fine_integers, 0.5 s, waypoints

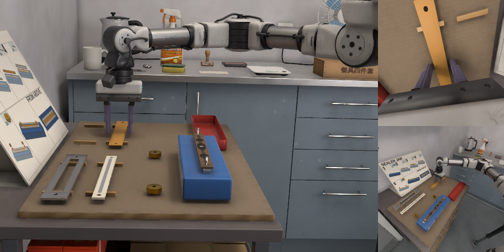R 814 98 32, -1 0 -100, 95 31 0, 44. Base. Camera 316 1296 349, 25 -94 -23, -96 -26 4
81436,9842,3191,-18364,-25424,34,4403,0,0,0

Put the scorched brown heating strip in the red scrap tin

79206,12001,11264,-18368,-25415,53,4243,-4,2,0
